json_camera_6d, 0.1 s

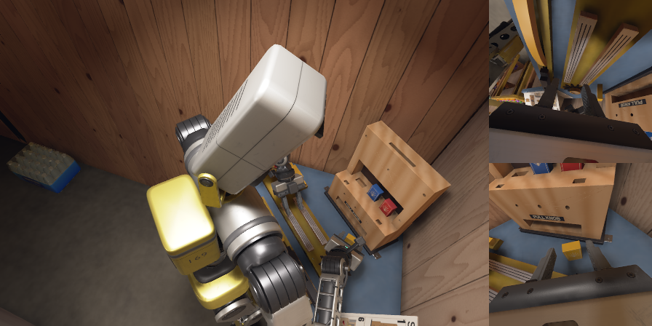R 376 274 985, 56 -15 82, 75 52 -41, 58. L 186 171 1047, 27 93 24, 91 -33 24, 44. Base. Camera 1018, -1 -61 -79
{"right": {"position": [0.376, 0.274, 0.985], "rotation": [0.366, -0.841, -0.398, 0.747, 0.520, -0.414], "gripper": 0.058}, "left": {"position": [0.186, 0.171, 1.047], "rotation": [-0.302, -0.159, 0.940, 0.915, -0.326, 0.239], "gripper": 0.044}, "base": [0.000, 0.000, 0.000]}

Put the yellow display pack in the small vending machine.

{"right": {"position": [0.380, 0.275, 0.995], "rotation": [0.364, -0.842, -0.397, 0.749, 0.518, -0.412], "gripper": 0.058}, "left": {"position": [0.186, 0.171, 1.047], "rotation": [-0.302, -0.159, 0.940, 0.915, -0.326, 0.239], "gripper": 0.044}, "base": [0.000, 0.000, 0.000]}
